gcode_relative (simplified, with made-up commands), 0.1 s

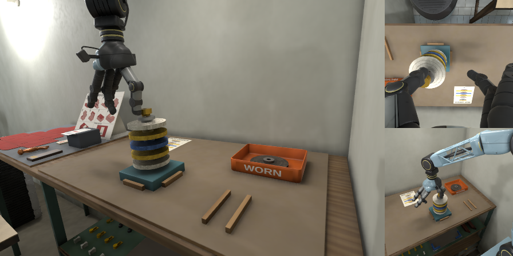R 609 177 223, 0 0 -100, 7 100 0, 92, tips 0 -61 176, 30 125 157, 0 55 178, -30 125 157. Base. Camera 230 -311 278, 81 54 -22, 54 -84 -7

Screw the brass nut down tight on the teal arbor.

G91 G1 X10.4 Y0.5 Z0.0 A0.0 B0.0 C0.0 S88.0
M100 (thumb) 0.0 1.3 0.9
M100 (base) -0.1 0.0 0.1
